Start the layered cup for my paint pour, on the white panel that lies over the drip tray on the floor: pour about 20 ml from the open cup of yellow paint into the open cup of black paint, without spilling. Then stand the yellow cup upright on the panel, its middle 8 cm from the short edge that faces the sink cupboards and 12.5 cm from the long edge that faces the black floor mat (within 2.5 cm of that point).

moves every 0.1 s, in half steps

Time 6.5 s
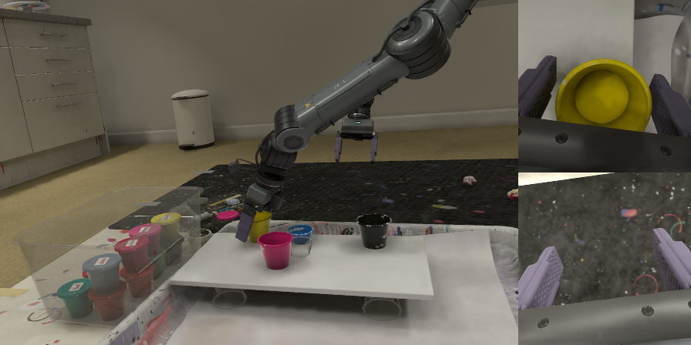C514 R564576563475582449406491532094e638498643 L483596493462590519546500589094e570497451

L500500500500500500496
hold
hold
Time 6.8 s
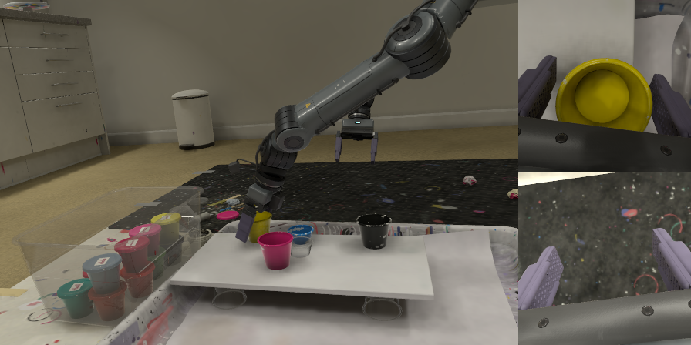C514 R564576563475582449406491532094e638498643 L483596493462590519546500589094e570497451

hold
L500500500500500500496
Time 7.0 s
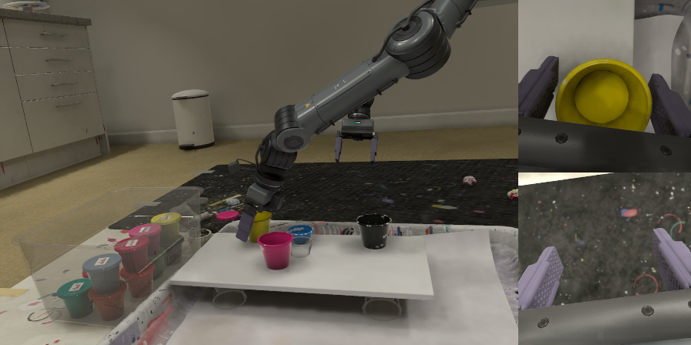C514 R563576563475582449406491532094e638498643 L483596493462590519546500589090e570497451

L500500500500500500496
L500500500500500500496
